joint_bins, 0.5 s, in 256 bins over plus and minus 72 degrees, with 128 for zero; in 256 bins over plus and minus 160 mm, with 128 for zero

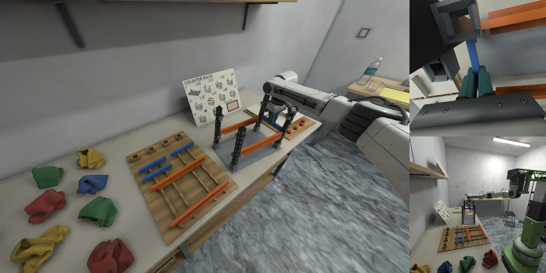R joints 72 77 -88 60 73 -85 -2, 777 -517 133, -2 -9 -100, 15 98 -10, 11. Torso joints 488. Base. Head -37 43. Camera 508 145 595, 58 -44 -68, -60 -80 0

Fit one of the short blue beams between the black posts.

127 127 126 126 128 131 127 1 128 128 128 128 128 128
